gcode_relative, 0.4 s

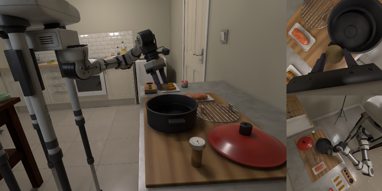R 639 -60 133, 29 -19 -94, -57 -82 -1, 55. Camera 546 -765 345, 0 94 -34, 100 -3 -7

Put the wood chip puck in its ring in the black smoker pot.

G91 G1 X10.8 Y-87.9 Z-17.0 A-0.2 B0.2 C0.1 S50.0
